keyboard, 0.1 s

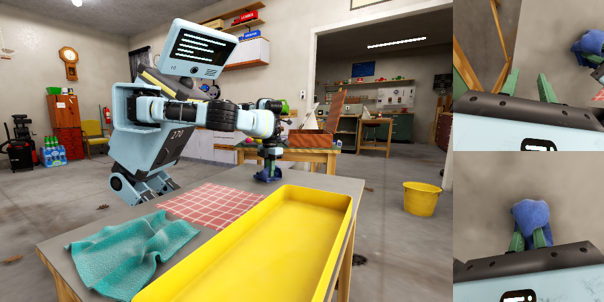R 186 275 929, -1 100 0, 55 1 -83, 16. L 231 189 1110, -5 100 -7, -58 -8 -81, 39. Base. Camera 302, 0 18 98, 100 2 0

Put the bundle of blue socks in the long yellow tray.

R> d1 r18 s4 x8
